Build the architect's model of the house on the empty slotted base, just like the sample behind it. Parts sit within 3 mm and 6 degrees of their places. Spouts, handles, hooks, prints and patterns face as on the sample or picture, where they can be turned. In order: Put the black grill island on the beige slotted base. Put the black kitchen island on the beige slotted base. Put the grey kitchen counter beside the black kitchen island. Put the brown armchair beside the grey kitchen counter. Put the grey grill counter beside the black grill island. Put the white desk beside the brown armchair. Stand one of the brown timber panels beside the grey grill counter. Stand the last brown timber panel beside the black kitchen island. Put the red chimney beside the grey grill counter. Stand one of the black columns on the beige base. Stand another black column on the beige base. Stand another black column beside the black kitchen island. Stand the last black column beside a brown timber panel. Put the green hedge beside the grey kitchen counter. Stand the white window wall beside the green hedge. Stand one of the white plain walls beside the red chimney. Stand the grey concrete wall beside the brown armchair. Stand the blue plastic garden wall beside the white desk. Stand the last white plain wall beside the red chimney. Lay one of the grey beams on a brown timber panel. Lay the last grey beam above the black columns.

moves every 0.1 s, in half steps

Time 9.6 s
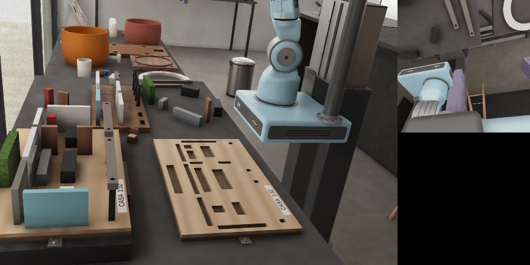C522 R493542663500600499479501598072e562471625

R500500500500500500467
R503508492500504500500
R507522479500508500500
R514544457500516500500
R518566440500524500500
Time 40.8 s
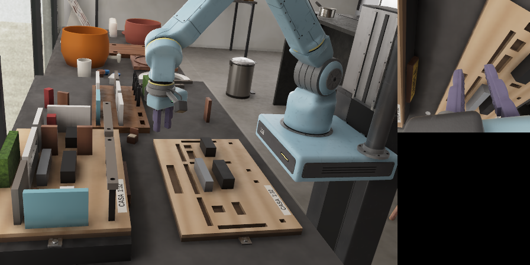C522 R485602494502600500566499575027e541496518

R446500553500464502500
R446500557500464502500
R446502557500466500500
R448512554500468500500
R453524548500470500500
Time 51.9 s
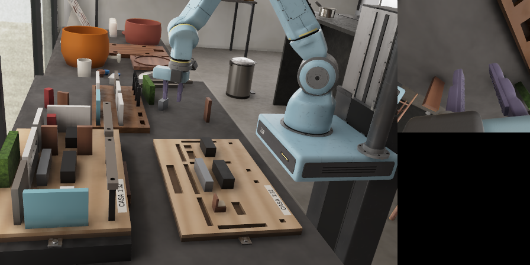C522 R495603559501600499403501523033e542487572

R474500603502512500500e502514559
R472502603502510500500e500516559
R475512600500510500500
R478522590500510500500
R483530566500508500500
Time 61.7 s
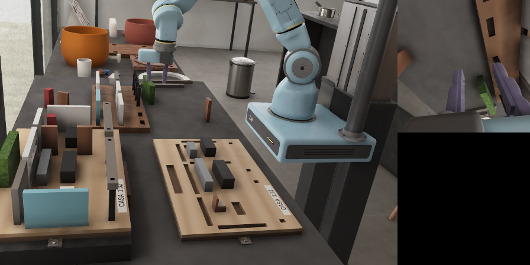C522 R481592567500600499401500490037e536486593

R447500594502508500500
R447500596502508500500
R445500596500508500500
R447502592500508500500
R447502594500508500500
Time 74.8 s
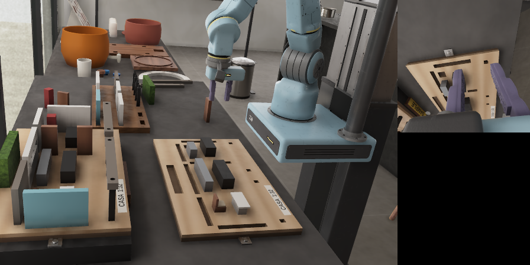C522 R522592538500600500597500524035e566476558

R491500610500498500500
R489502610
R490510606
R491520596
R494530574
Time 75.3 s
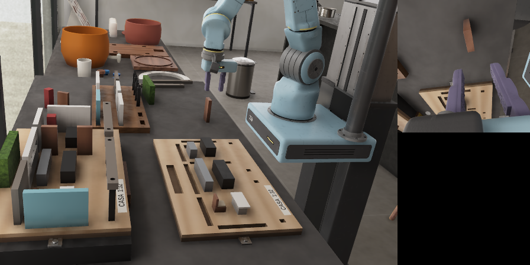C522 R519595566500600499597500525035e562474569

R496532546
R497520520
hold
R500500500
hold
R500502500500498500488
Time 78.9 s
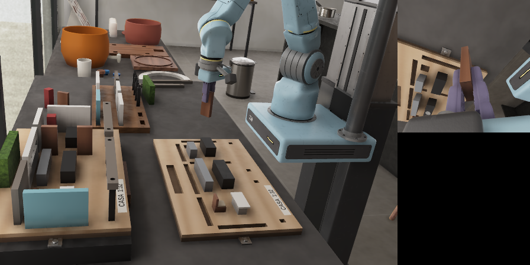C522 R517595536501600501564499577011e559478558

R494500425498462500500
R494500427500462500500
R492500426500462500500
R494500427500462500500
R494500425498462500500
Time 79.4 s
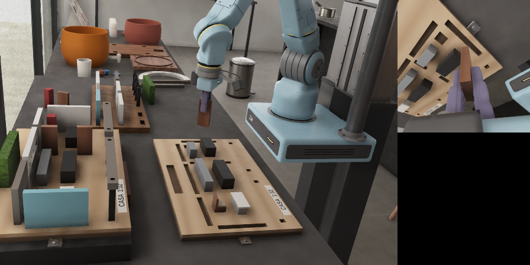C522 R515595516501600501532499595011e556482550

R494500427498464500500
R494500427500462500500
R494500425500462500500
R494502427500464500500
R493506428498464500500
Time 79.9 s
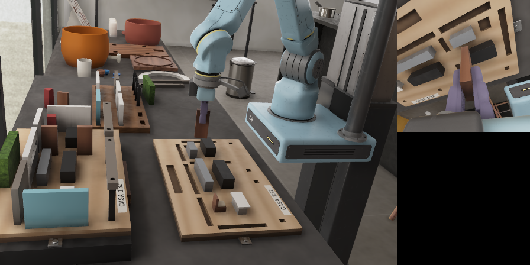C522 R513595495501600501497499600011e551488541

R494526441498470500500
R496544457500476502500
R497546475500486502500
R499536490
R498520500
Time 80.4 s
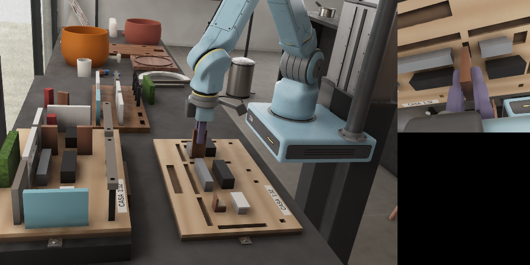C522 R512604485501600500479500598011e546496533

hold
hold
hold
hold
R502502500
R502508500
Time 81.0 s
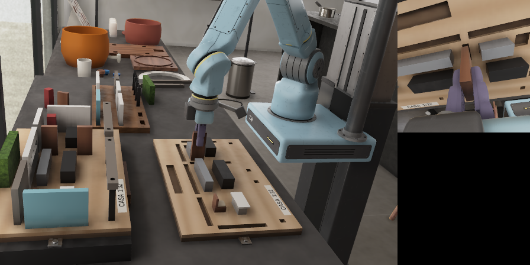C522 R513605485500600500479500598011e546497532

R502510502
R500512502
R500512500
R500512500
R500510500
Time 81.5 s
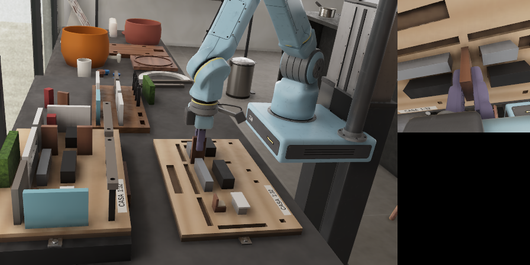C522 R513608486501600500479500598011e545498531

R500508500
hold
hold
R500502498500500500512
R501502496
hold
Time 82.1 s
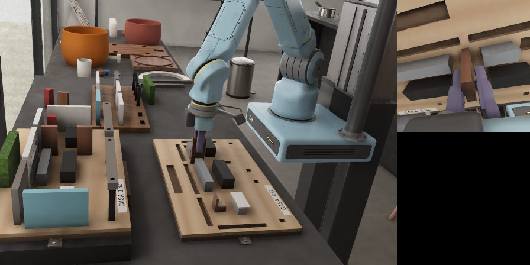C522 R513609485501600500479500598020e545499531

R500498498
R500486500
R500470500
R500446500e511474526
R498430502
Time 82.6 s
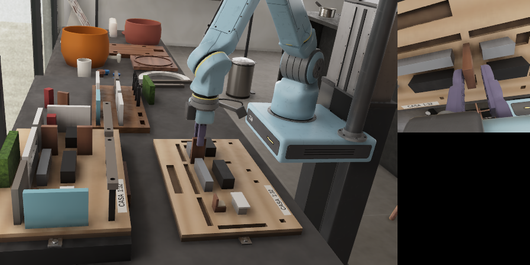C522 R513603485501600500479500598023e546496533

R482434514500502500500
R465452522500504502500
R439476536499506504500
R423492548499508504500
R414500555499510506500
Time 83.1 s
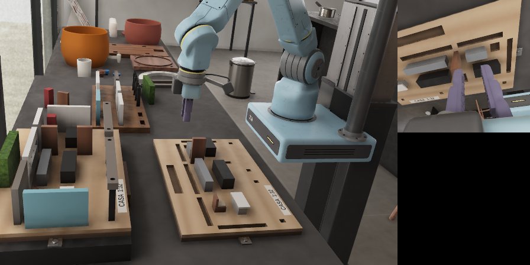C522 R501592492498600500483500599023e545492541

R409500559499510506500
R412500557499510506500
R410500557499510506500
R410500557499510508500
R410500557499510508500
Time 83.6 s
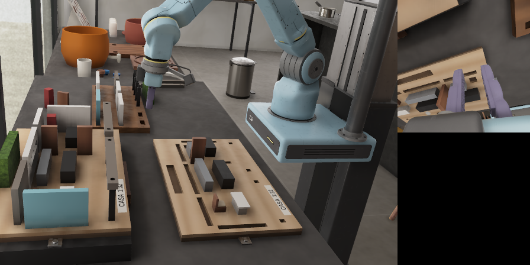C522 R476592508492600499493500600023e535495547

R410500557499510506500
R409500559501510506500
R407500558501512506500
R410500557499510506500
R412500557499510506500
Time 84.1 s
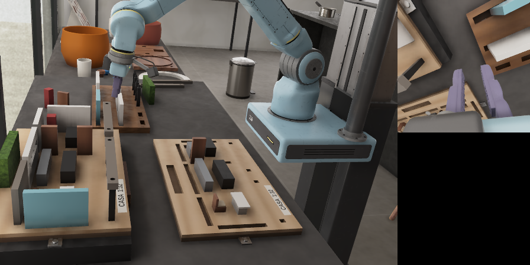C522 R454592522487599500502500600023e523503553

R410500557501510508500
R410500557501510508500
R410500557499510506500
R409500558499512506500
R412502557501510506500
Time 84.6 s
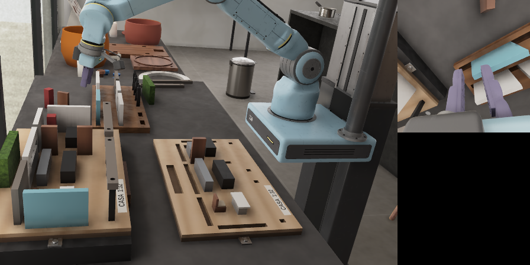C522 R426592539481598501513501599023e511516559

R416510553501510506500
R423524548501510506500
R443530535
R465528524499504504500
R483516510
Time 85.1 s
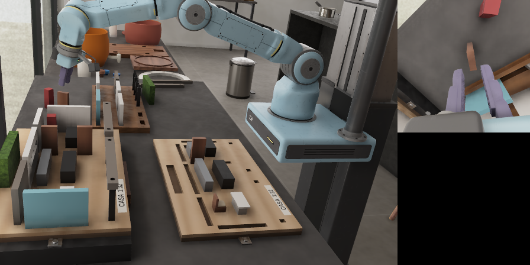C522 R409597550478597503519501598023e500536564

hold
R500502500
hold
hold
R500508500
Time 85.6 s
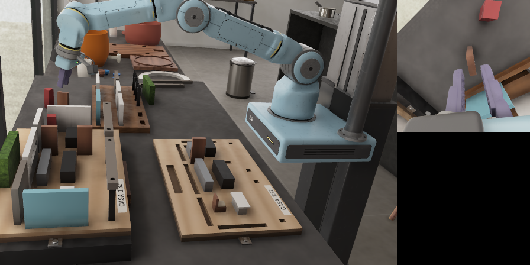C522 R408598550477597503520501598023e499537564

R500518502502500500500
R500534502
R500544502
R501540504
R500526502
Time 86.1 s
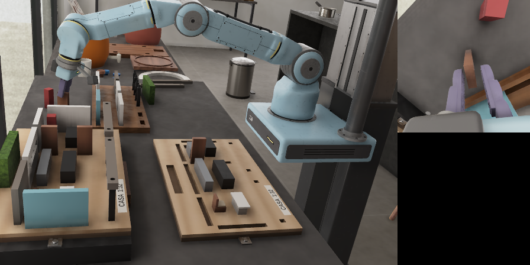C522 R408607551477597504520500598023e498540564

R500512500
hold
hold
hold
R502500502502500500486
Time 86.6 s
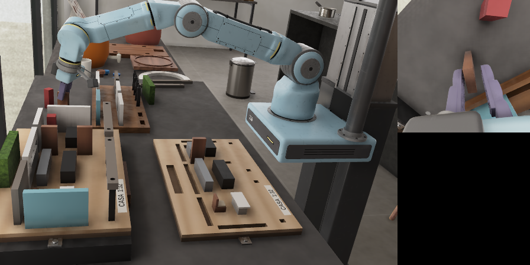C522 R408608551477597504520500598022e498540564

R501500504
hold
R500498502
R500486502
R502468500500500500497
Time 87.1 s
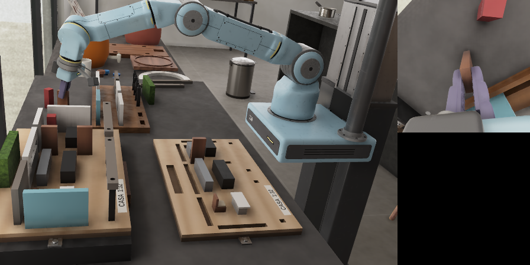C522 R409607551477597505520500598011e498539564

R511440495500498500497
R524416487500498500497
R541412477500496500500
R559418470500494500500
R574436461500492500500
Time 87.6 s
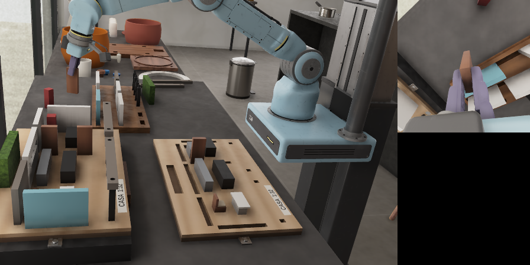C522 R419585546476597504516500599011e507521562

R584452457500492500500
R591474452500492498500
R595490450500492498500
R595498450500490500500
R600500449500490500500
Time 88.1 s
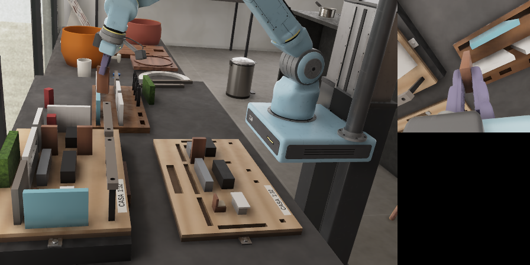C522 R442581534476597502508500600011e525499557

R598500448500490498500
R598500449500490498500
R598500449498490500500
R595500450498492500500
R598500449500492498500
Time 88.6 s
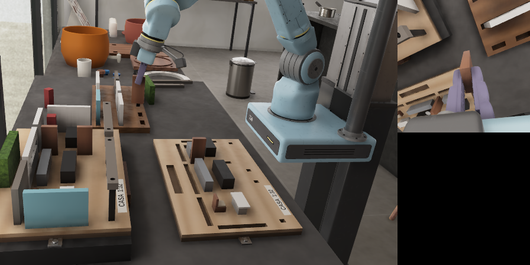C522 R469581521476597499500500600011e542488553

R598500449500490498500e553474493
R600500449500490500500e551476495
R597500450500490500500
R598498449500490500500
R595500450500490498500
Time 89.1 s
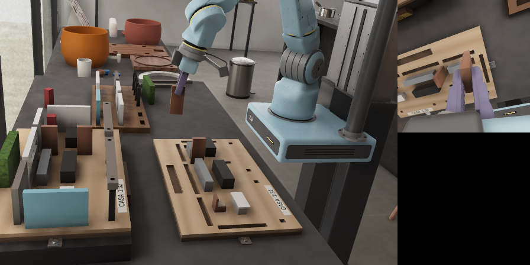C522 R498580506476597497490500599011e557481551

R595508450500490498500
R596518448500492500500
R589536451500492500500
R582554457500492500500
R572570463500492498500
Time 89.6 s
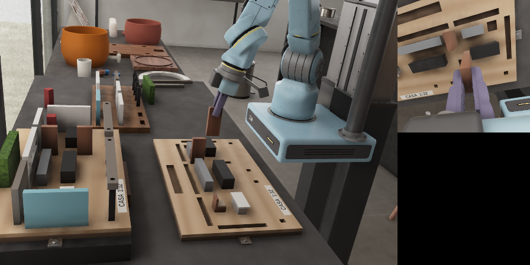C522 R523590493477597496482500598011e566481544

R561576468500494498500
R539562479500496500500
R521540491
R506518497
R502506498
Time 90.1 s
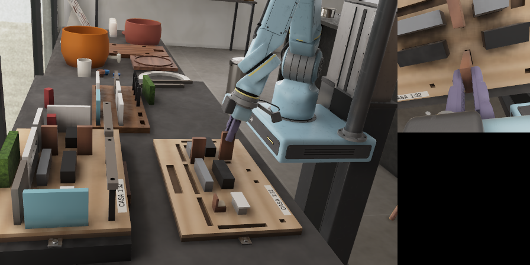C522 R530602489477597495479500598011e568486533

hold
hold
hold
R500504502
R499508504
R499512504
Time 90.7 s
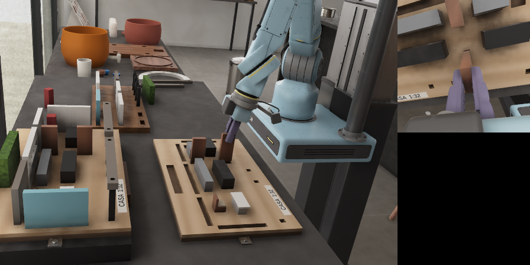C522 R530603490477597495479500598011e568487532

R500512502
R500512500
R500510500
R500510502
R500506500
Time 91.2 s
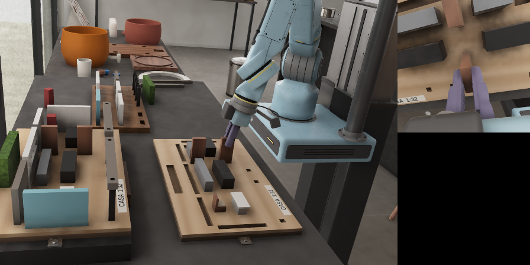C522 R530606490477597495479500598011e567488530

hold
hold
R500502498500500500521
hold
hold
R500496498
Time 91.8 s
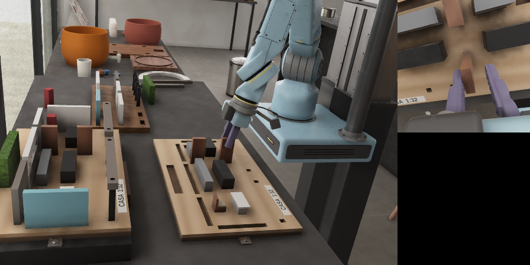C522 R530606490477597495479500598032e567489529

R500484498
R500470500
R496448503
R485436508500502500500
R463446519500506502500
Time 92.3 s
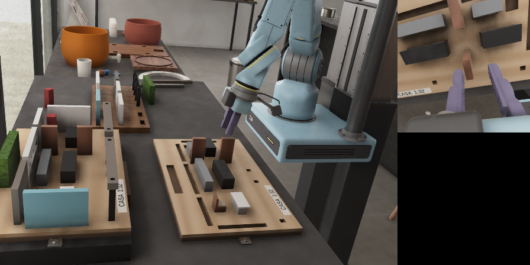C522 R529596490477597495480500598032e568483537

R439470532499508506500
R418488543499510508500
R407496550499514508500
R400500553499516508500
R400500551499514508500
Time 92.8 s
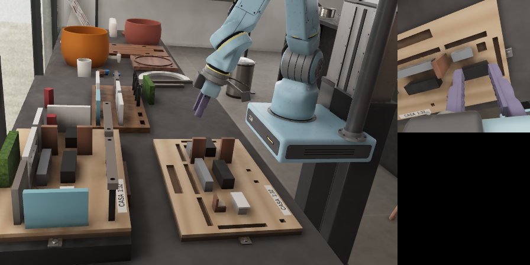C522 R507592501470595497491500600032e562483542

R402498553499514508500
R400500553501516508500
R400498553501516508500
R402500551501514508500
R402498553501514508500
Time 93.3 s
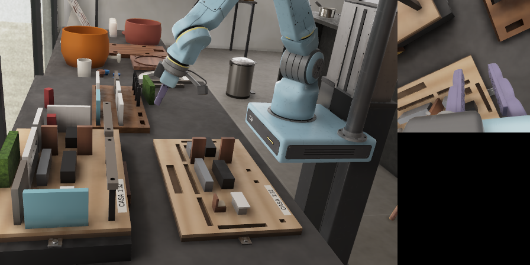C522 R483591514464593501503500600032e549487545

R404500552501514508500
R402500553501514508500
R400498553501514508500
R402498553501516508500
R404500552501514508500
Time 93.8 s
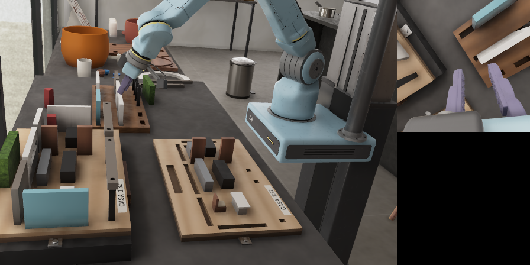C522 R453591530458590508518500598032e535495547

R402500553501514510500
R402500553501514508500
R404498552503514508500
R402498553503516508500
R402498551503516508500
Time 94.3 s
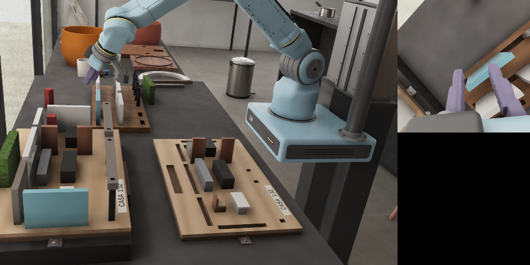C522 R427591544453587516532500595032e520507551

R404500552503514508500
R404502552503514508500
R406506552503514508500
R415520545501512506500
R424534540501510506500
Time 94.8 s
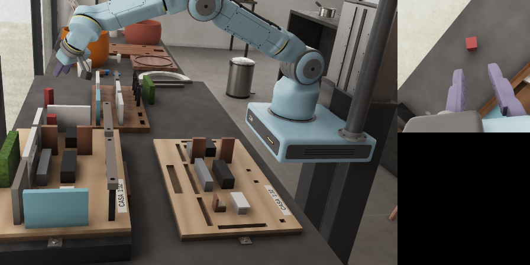C522 R401593558450583524544500590032e504529557

R439540532501508506500
R459536523503506504500
R476522511502504502500
hold
R498500500
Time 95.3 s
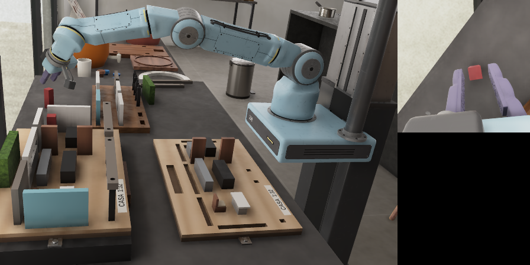C522 R391601563450582528549500587032e497548561

hold
hold
R500506500
R500514500
R500530502
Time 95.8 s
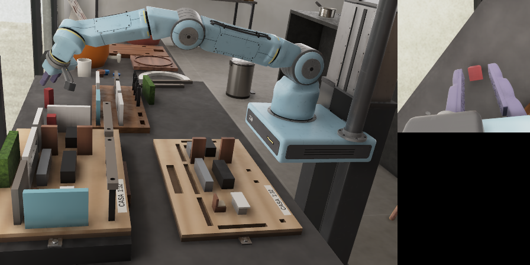C522 R391602563449582528548500588032e497548561

R502544502
R502544502
R500534502
R500518502
hold
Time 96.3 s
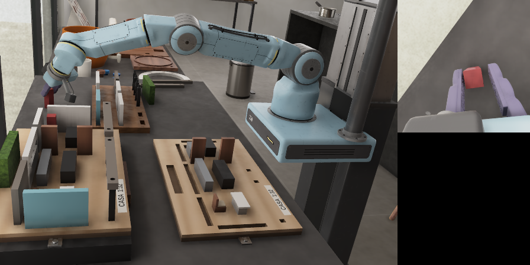C522 R391612564449582528548500587032e496552561

hold
hold
R500500500500500500484
hold
hold
R502500502
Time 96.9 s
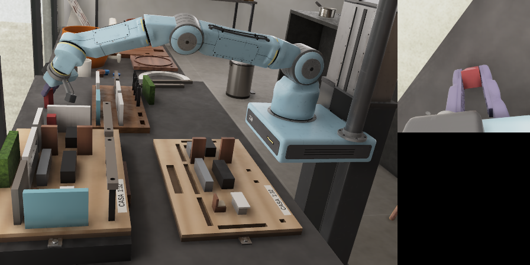C522 R391611564449582528548500587020e496552561

R502498502
R500486500
R500468498500500500494
R511440495500498500500
R524420489500496500500
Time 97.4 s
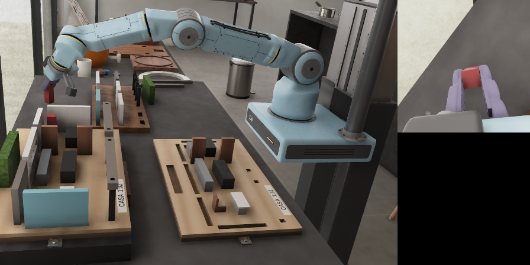C522 R392604564449582527548500588020e497546560

R541414477500492500500
R559422469500490500500e552382487
R574438463500488500500
R582458461500486500500
R589478453500484498500
